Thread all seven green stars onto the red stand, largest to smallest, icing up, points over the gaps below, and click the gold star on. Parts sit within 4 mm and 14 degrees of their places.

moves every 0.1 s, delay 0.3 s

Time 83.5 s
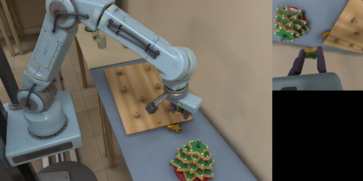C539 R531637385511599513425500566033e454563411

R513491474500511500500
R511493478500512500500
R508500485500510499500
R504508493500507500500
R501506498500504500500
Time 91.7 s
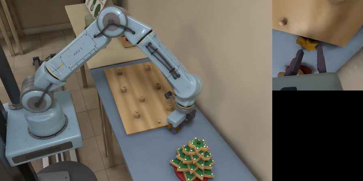C539 R542681409500600500569500572040e481586440

R500500500
R500500500500500500460
hold
hold
hold
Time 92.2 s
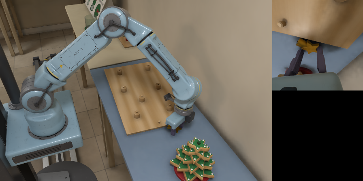C539 R542682409500600500569500572040e481586440

hold
hold
hold
hold
R502496491e502502498
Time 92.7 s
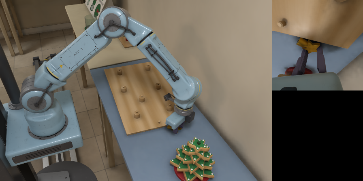C539 R542682409500600500569500572026e481586440

R505493483
R505498483
R503505488500500500514
R502506494
hold
hold
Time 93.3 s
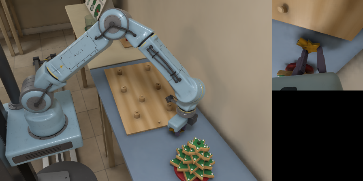C539 R543681404500600500570500572026e483587437

hold
hold
R501491501
R503482502
R506478502500502498500
R508478502501506496500
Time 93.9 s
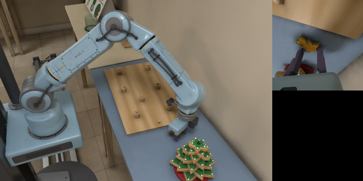C539 R544682402500600500569500572041e484588436

R511480502502511494500
R512481502502515493500
R509484502503517496500
R504486502503517498500
R502488501503517499500
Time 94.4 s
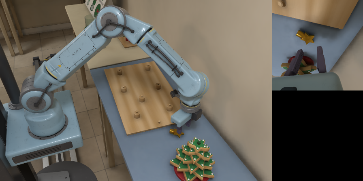C539 R547672403506600501575495565041e480584437

R501489501503517500500
R501491500503518501500
R500493500503518501500
R499494499502517501500
R499495499502517502500
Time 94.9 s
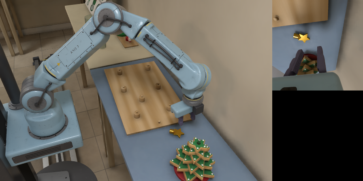C539 R550664404511599503592489538041e478583439

R499496500503518502500
R498498499502518502500
R497499498502517502500
R497499498502517503500
R496500498502517503500
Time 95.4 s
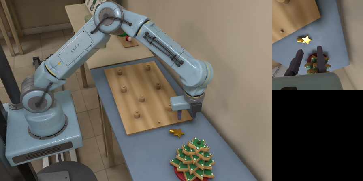C539 R549661404509599505599490505041e479584441

R496501498501517503500
R496502498501517503500e505508508
R496503498501517504500
R495504498501517504500
R495503497501518504500
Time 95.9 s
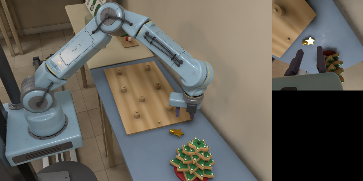C539 R548661403506600505596495472041e480586444

R495503498500517503500
R495504498500517504500
R495505498500517504500
R495505497500517504500
R494505498500517504500
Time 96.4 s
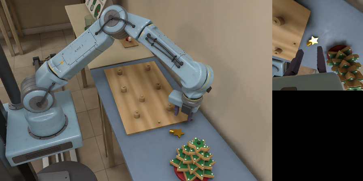C539 R545662402502600506582502443041e482590447

R495505498499517504500
R495505497499518504500
R495506497498518504500
R495505496498517503500
R496505497498517503500
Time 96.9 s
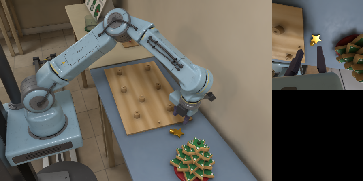C539 R542665400496600506559507420041e485594449

R496505497498518503500
R497505497497518503500
R497505497497517503500
R497505497497517503500
R497504497497517502500
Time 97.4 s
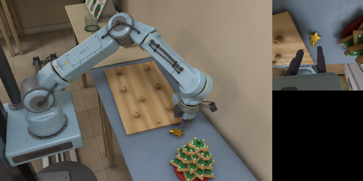C539 R540667399491600504529507404041e487599452

R497504497497517502500
R498506498497514502500
R499508499498510501500
R499506499499506500500
hold
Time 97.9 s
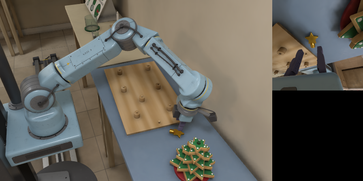C539 R538670397488599502496502400041e490605455

hold
hold
R498510502500502500500
R496520503500503499500e504514508
R496522503500503499500
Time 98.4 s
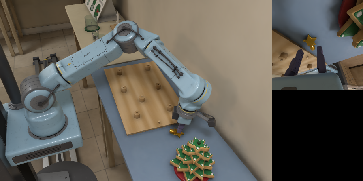C539 R538672397487599502486500401041e491608456

R497517502
R498512503
R499508504
R500504503
hold
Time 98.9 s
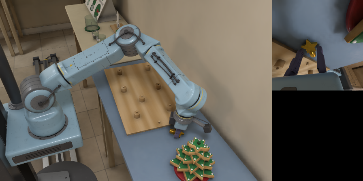C539 R536681398488599502482500402041e492613459

hold
R500500500500500500460
hold
hold
hold
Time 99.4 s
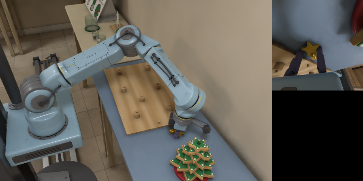C539 R536682399488599502482500402041e492614460

hold
hold
hold
hold
R500491500501500498500
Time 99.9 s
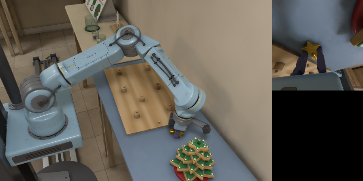C539 R536682399488599502482500402026e492614460

R501484500501499496500
R502485499502496491500
R502491498504494487500
R502491496505494485500
R502489495505494485500
